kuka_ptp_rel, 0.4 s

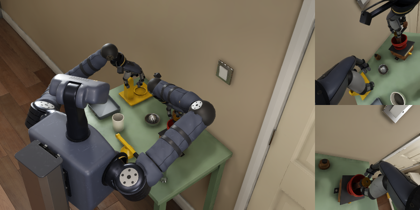R joints 113 12 -115 94 80 -90 125, 561 -59 203, 1 0 -100, 71 -71 0, 35, tips 15 22 124, 23 72 126, 6 71 125, -10 40 66, -22 39 60. L joints 57 38 -30 109 61 -97 14, 549 187 257, 0 0 -100, -85 52 0, 35, tips 15 -22 124, 24 -72 125, 6 -72 125, -10 -40 66, -21 -39 59. Torso joints 677. Base. Camera -521 -722 1449, 59 42 -68, 62 -78 5

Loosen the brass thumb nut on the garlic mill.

R: PTP_REL {A1 -4.78, A2 -10.22, A3 -0.44, A4 -24.83, A5 19.35, A6 -16.81, A7 27.12}
R: GRIP(33.1)
R: SET_thumb({thumb_x 0.2, thumb_y 2.3, thumb_z -0.1})
R: SET_index({index_x 0.0, index_y -3.5, index_z -0.5})
R: SET_middle({middle_x 0.0, middle_y -2.5, middle_z 0.0})
L: PTP_REL {A1 0.23, A2 -0.11, A3 -0.05, A4 -0.10, A5 0.02, A6 -0.16, A7 0.05}
L: GRIP(34.4)
SET_torso({t1 -1.2})
